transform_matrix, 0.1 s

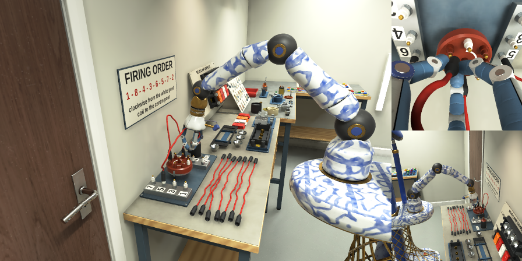R 638 -26 151, 19 8 -98, 42 89 15, 9, tips 0 -19 146, 6 6 144, -9 5 147. Base. Camera 271 894 623, 32 -87 -37, -94 -34 -3
matrix: -0.888 0.420 0.188 0.638 0.439 0.895 0.078 -0.026 -0.135 0.152 -0.979 0.151; gripper: 0.009; thumb: 0.000 -0.019 0.146; index: 0.006 0.006 0.144; middle: -0.009 0.005 0.147
base: 0.000 0.000 0.000

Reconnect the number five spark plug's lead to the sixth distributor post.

matrix: -0.887 0.421 0.189 0.639 0.441 0.894 0.077 -0.025 -0.137 0.152 -0.979 0.151; gripper: 0.011; thumb: 0.000 0.003 0.134; index: -0.014 -0.008 0.127; middle: 0.019 -0.011 0.125
base: 0.000 0.000 0.001
